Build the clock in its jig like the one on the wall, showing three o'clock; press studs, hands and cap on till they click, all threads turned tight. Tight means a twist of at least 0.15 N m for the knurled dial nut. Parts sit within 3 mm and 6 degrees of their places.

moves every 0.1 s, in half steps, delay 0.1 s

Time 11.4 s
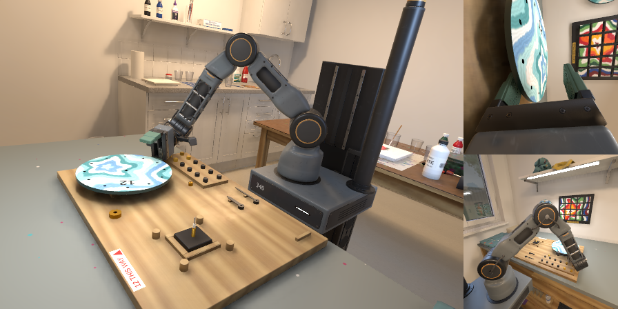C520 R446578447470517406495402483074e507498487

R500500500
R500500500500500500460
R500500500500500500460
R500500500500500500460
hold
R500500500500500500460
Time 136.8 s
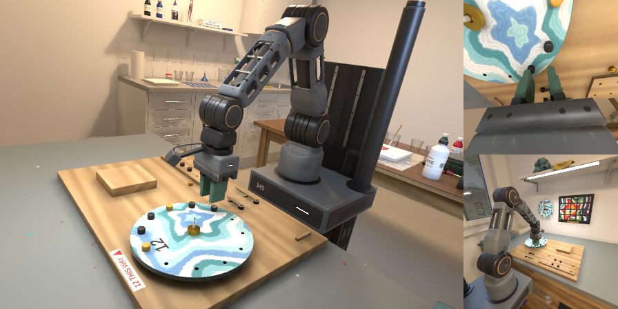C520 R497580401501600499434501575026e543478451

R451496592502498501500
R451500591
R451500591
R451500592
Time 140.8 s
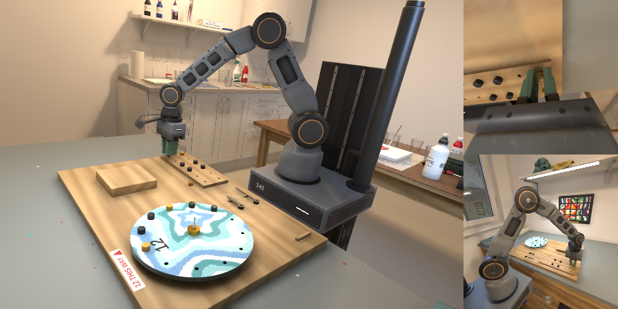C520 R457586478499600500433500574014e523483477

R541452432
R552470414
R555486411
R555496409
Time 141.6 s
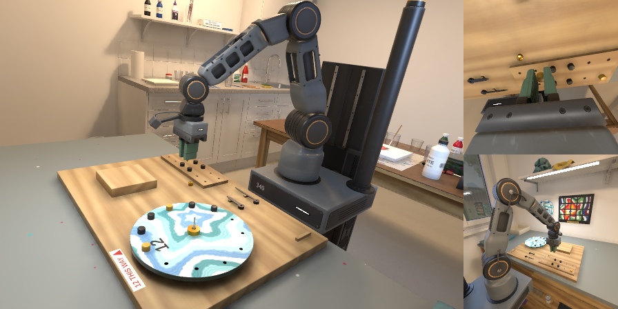C520 R478576443499600500433499574014e541475468

R555500409
R555500409
R556500407
R556502407
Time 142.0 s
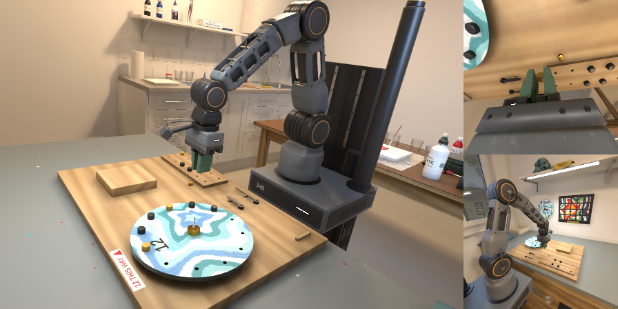C520 R489576423499600500433499574014e545475463

R556502407
R556502407
R554502407
R550506412
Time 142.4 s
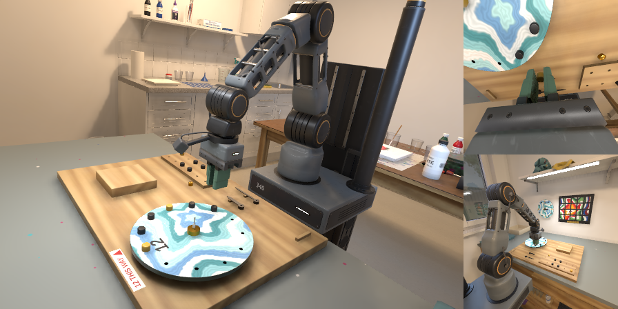C520 R501576404499600500433499574014e547476456

R548510422
R536516441
R520520464
R507520481
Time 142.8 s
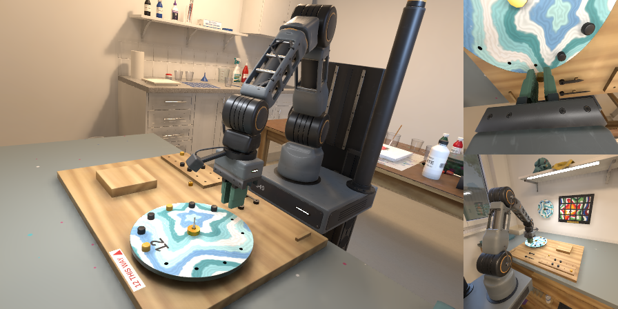C520 R510579389499600500433499574014e547478448

R502516494
hold
hold
R500500500
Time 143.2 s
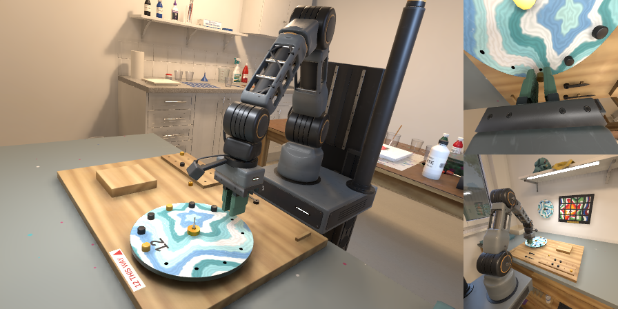C520 R511582387500600500433500574014e546480445

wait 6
R500508500
R500516500
R500518500
R500514500
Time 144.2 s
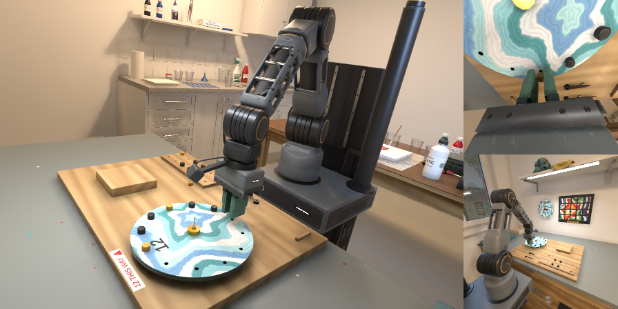C520 R511583387500600500433500574014e546480445

R499510498
R495506497
R495508497
R497512497
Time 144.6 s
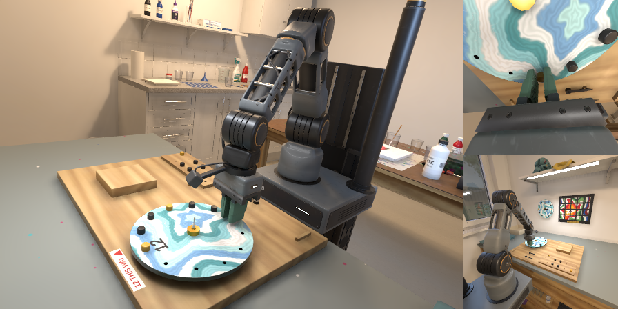C520 R511586387500600500433500574014e545481443

R497516497
R495518497
hold
R497514497
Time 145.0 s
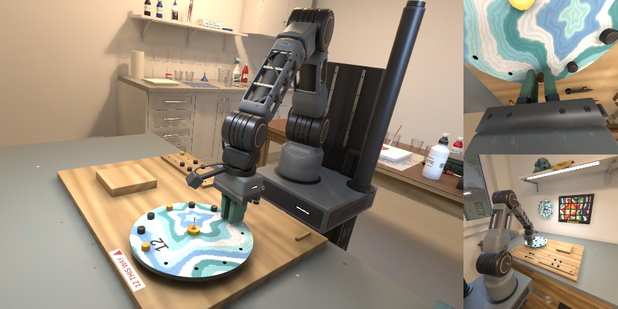C520 R511586387500600500433500574014e545481443

R498506499
R500500500
R501492502
R501488502
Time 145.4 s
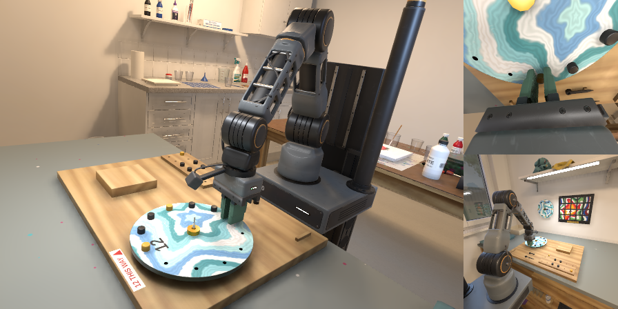C520 R511586387500600500433500574014e545481443

R502490501
hold
hold
hold
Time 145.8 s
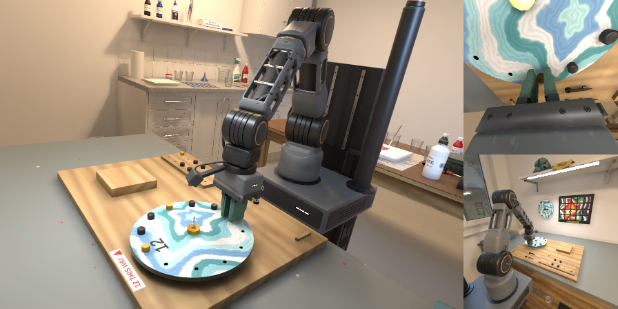C520 R511585387500600500433500574014e545481444

hold
R501502502
R501506502500500500512
hold
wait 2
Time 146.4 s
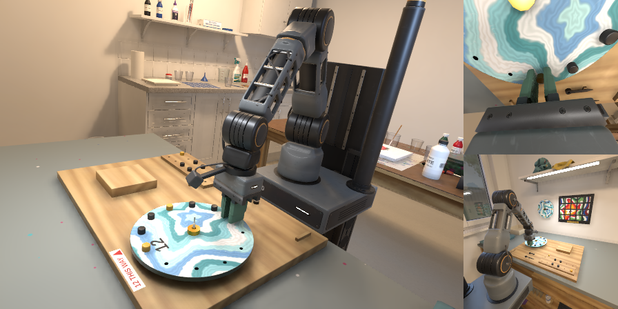C520 R511586387500600500433500574015e545481443

hold
hold
hold
hold
R493480513
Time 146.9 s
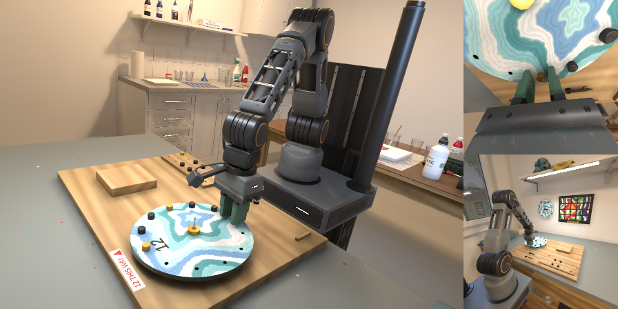C520 R511586388500600500433500574026e545481444

R484462529
R472466559
R460484582
R452494595
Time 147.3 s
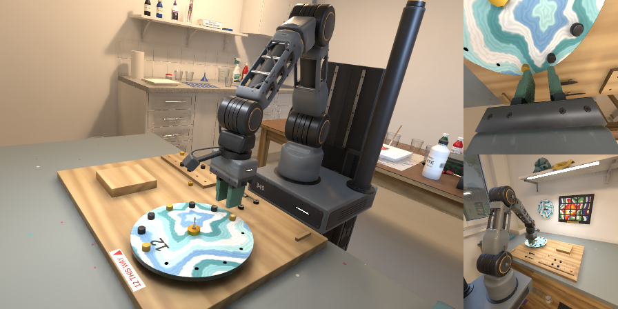C520 R506580396500600500433500574026e547478450

R452498595
R452500597
R452500597
R452500597
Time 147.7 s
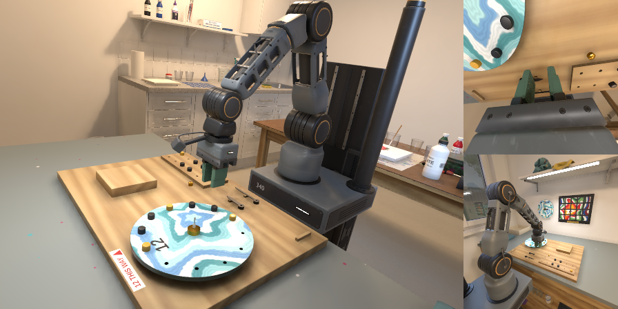C520 R496579417500600499433500574026e546475459

R450500596
R452502597
R452502595
R453506591500502500500
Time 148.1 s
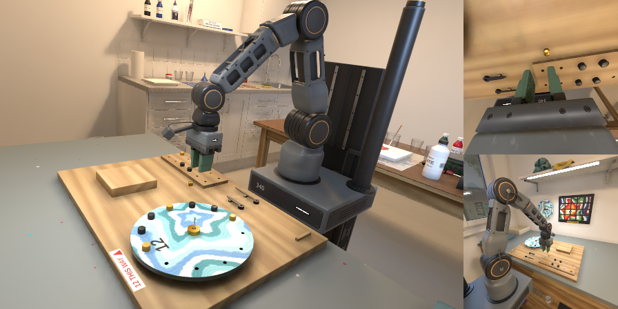C520 R486579438500600499433500574026e545474466

R455510583
R467516562502500501500
R480520538
R490520516
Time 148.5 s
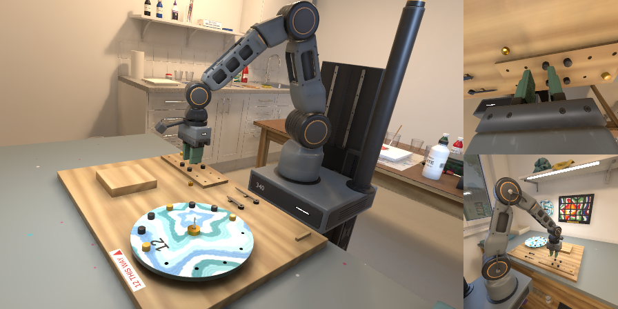C520 R478582454500600499434501575026e541475470

R497516505
hold
hold
hold
R498512499
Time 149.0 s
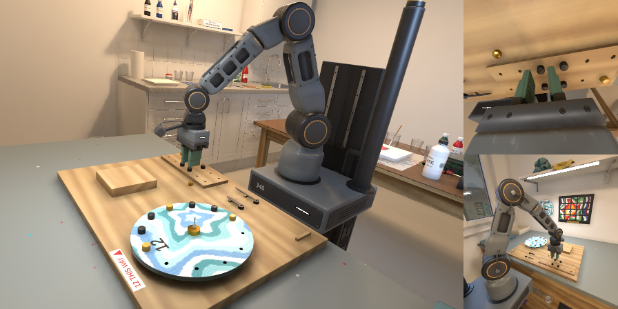C520 R478584455500600500434500575026e538476470

R498524499
R498526499
R500520500
hold
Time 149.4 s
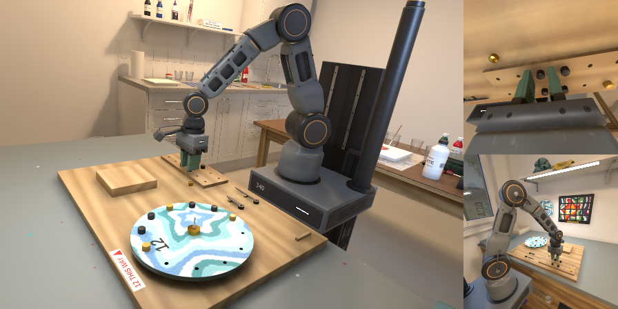C520 R477588455500600500434500575026e535477469

R500504500
hold
R500500500500500500474
hold
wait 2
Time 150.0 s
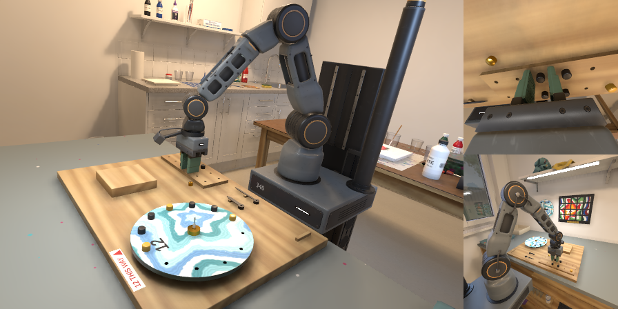C520 R477590455500600500434500575026e534478469

hold
hold
hold
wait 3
R504470493
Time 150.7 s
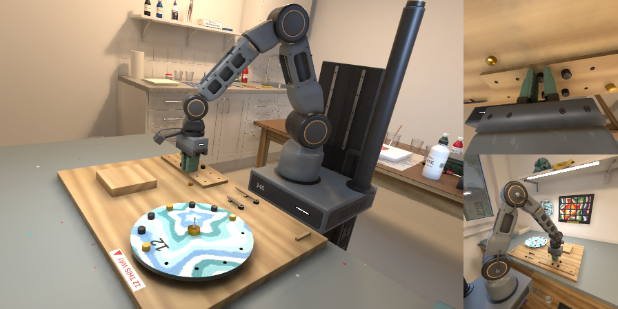C520 R477590455500600500434500575014e534478469

R509442482
R525438453
R538454425
R547472407
